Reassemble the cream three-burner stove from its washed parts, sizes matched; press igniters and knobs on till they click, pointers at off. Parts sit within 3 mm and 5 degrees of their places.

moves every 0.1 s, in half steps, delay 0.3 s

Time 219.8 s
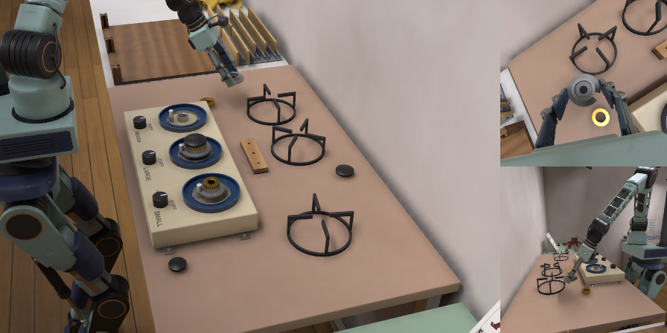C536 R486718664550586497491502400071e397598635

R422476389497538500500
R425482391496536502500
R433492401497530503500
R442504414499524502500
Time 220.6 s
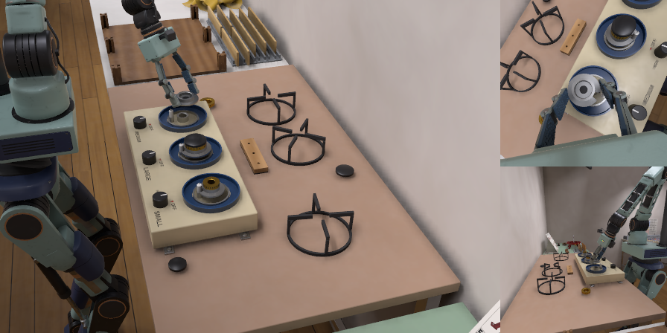C536 R455711620542587473445501417071e372583623

hold
hold
hold
hold
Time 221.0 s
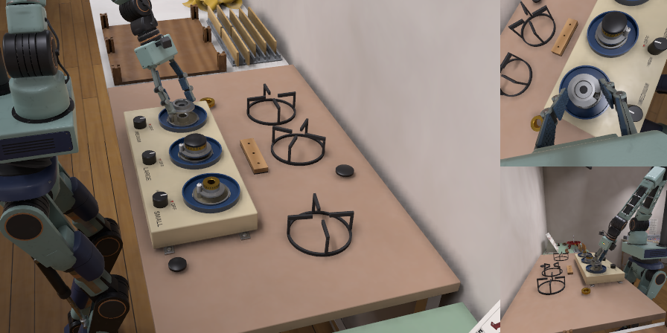C536 R454714617541587471442500419071e372585626

hold
R502506501
R502510501
R502510501500502500500
R500510503
R500510500
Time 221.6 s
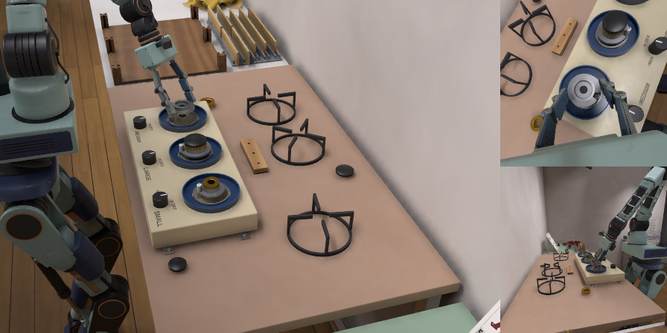C536 R454715617541587471442500418071e372585626

R500510500
R498510499
R500510500
R500510500
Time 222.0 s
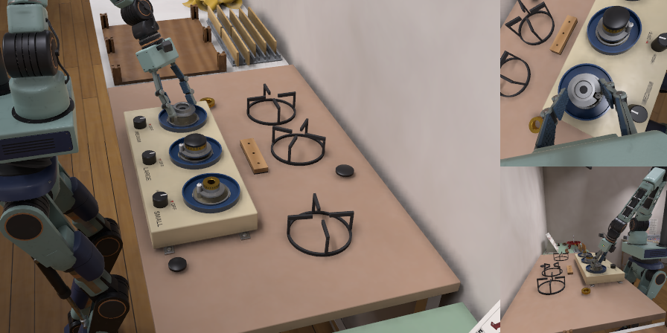C536 R454718618540587471441500419071e373587628

R500510500
R500510500
R500508500
R500504500
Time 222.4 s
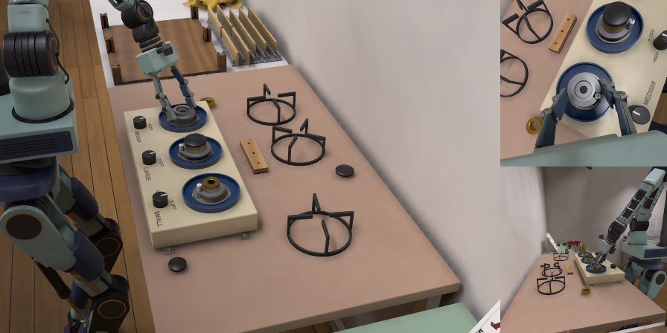C536 R454720618540587471441500419071e374589630

hold
hold
R500500500500500500513
R500498500
hold
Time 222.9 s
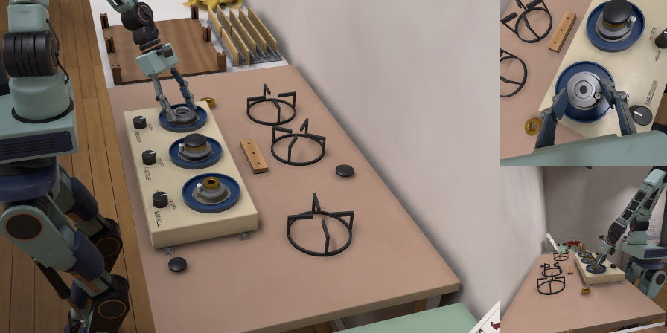C536 R454721618540587471441500419071e374590631

hold
hold
hold
hold
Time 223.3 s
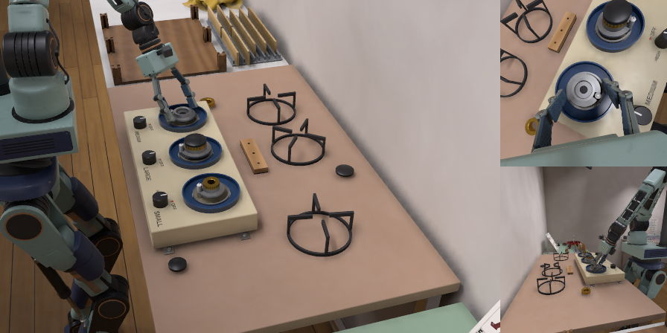C536 R454721618540587471441500419084e374589631

R502476504502494501480
R502452510502488504500
R507450522505480507500
R516462543506472511500
R522476562507462514500
R528490578507452517500
